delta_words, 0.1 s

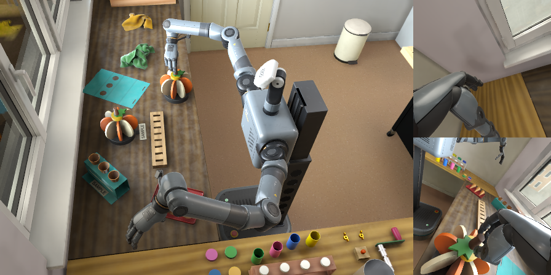R -144 1337 1549, 5 99 -12, -19 -11 -98, 20, tips 17 26 123, 26 71 126, 6 55 121, -13 42 59. L -167 1116 495, 0 100 0, 83 0 56, 96, tips 17 13 122, 29 -106 123, 6 -107 125, -18 -107 121. Base. Camera 1541, 2 78 62, 100 -3 0

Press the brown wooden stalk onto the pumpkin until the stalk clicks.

R up 1 away 1 open 19t500493501i500503499m500520503r500499505 B500500500
